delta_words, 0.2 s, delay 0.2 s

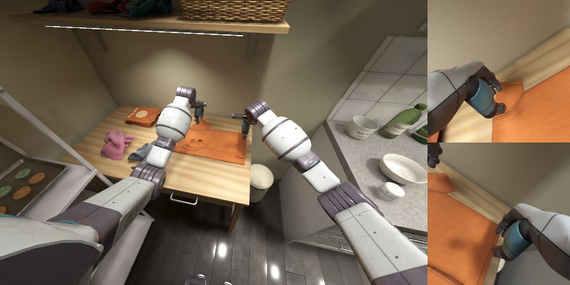R 186 609 615, -3 99 -12, 20 12 97, 35, tips 21 30 153, 30 86 155, 6 86 154. L -100 605 756, -3 100 -7, -21 -7 -98, 35, tips 21 -31 153, 30 -86 154, 6 -86 155. Base. Head 12 48. Camera 1507, 0 74 67, 100 0 0

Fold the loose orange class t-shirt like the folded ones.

R right 6 down 11 away 32 tipaway 6 tipright 1 open 1t500500500i500500500m500500500 L right 7 down 11 away 35 tipaway 4 tipright 1t500500500m500501500 B500500500
